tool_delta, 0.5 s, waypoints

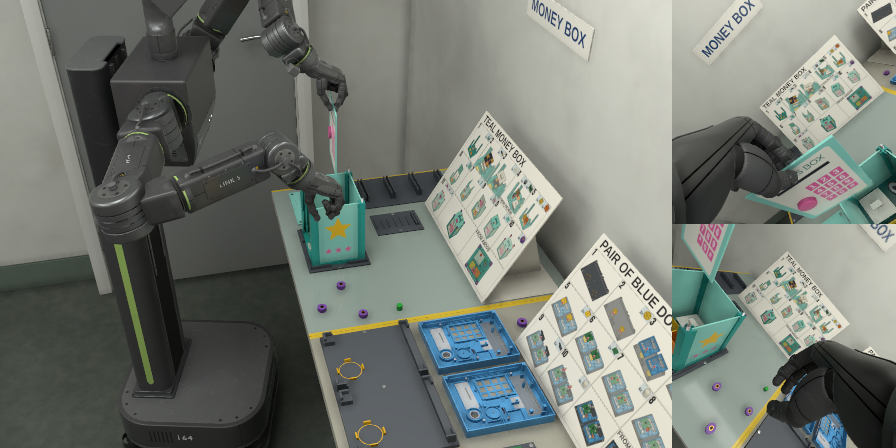R -40 833 1216, 0 100 0, 90 0 43, 15, tips 13 25 104, 20 53 106, 5 53 105, -9 34 56, -18 33 50. L -19 732 1506, 7 100 1, -98 7 -21, 0, tips 12 -33 104, 20 -43 105, 5 -45 105, -8 -36 47, -18 -35 42. Base. Camera 1092, -1 58 82, 100 2 0

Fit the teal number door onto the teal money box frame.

R501500499500500500501t500500500m500500500l500500500 L498500499500500500500t502488495i498506498m500503498r500501501l500500500 B462456501
